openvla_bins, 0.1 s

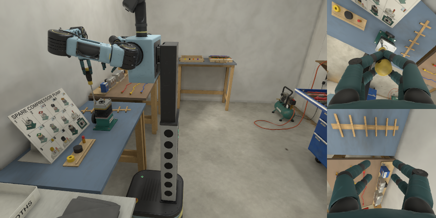R -427 -314 1508, -34 79 51, -94 -27 -21, 46, tips 18 -31 131, 19 31 131, -19 31 131, -19 -31 131. L -454 -219 1159, 8 90 42, -38 -36 85, 0, tips 20 11 129, 19 -4 128, -19 -9 129, -19 10 129. Base. Camera 667, 0 -91 -42

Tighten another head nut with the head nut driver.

128 128 128 128 128 128 106 128 128 128 128 128 128 128 128 128 128 128 128 129 128 128 132 163 146 0 128 128 128 128 128 128 128 128 128 128 128 128 128 128 128
